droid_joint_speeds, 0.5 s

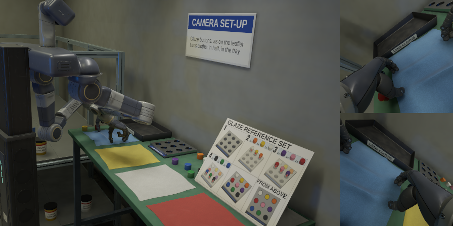R joints 1 64 -100 93 26 -92 112, 428 65 17, 4 7 -100, 98 -21 3, 55, tips 15 12 125, 24 82 125, 6 82 125, -10 40 66, -21 39 59. L joints 4 10 19 104 22 -84 -31, 470 262 18, 1 -9 -100, -98 20 -3, 52, tips 15 -14 125, 23 -81 126, 6 -80 125, -10 -40 66, -21 -40 59. Torso joints 607. Base. Camera -525 -1304 627, 67 69 -26, 73 -68 6

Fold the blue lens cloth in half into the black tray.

[0.00, -0.01, -0.01, -0.01, -0.01, 0.01, 0.00, 0.42, 0.000, 0.006, -0.001, 0.000, -0.006, 0.000, 0.000, -0.006, -0.001, 0.000, 0.000, -0.002, 0.000, 0.000, 0.000, 0.00, -0.01, 0.00, -0.02, 0.00, 0.02, -0.01, 0.43, 0.000, 0.000, 0.000, 0.000, 0.002, 0.000, 0.000, 0.003, 0.001, 0.000, 0.000, 0.002, 0.000, 0.001, 0.002, 0.000, 0.000, 0.000, 0.000]
